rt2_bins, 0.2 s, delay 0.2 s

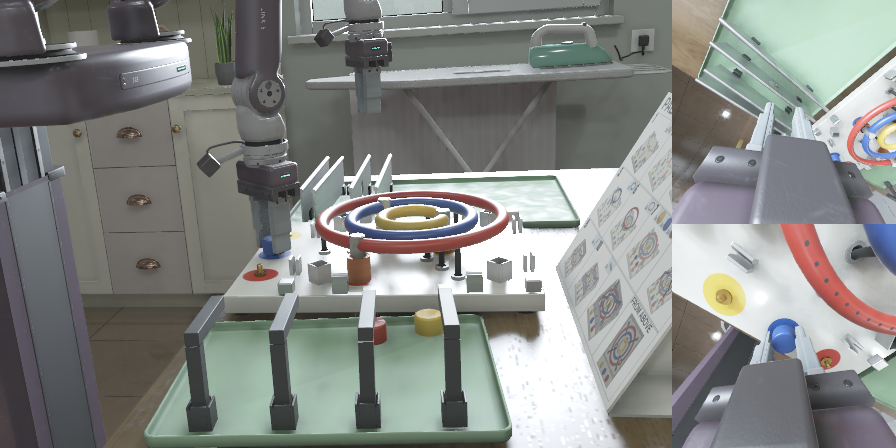R 289 3 51, 0 0 -100, 74 -67 0, 32. L 402 357 201, 0 0 -100, 48 -88 0, 28. Base. Camera 572 -1038 383, -17 95 -28, 99 16 -7

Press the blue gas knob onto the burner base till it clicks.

0 128 128 128 128 128 128 194 128 128 128 128 128 128 179 128 128 128
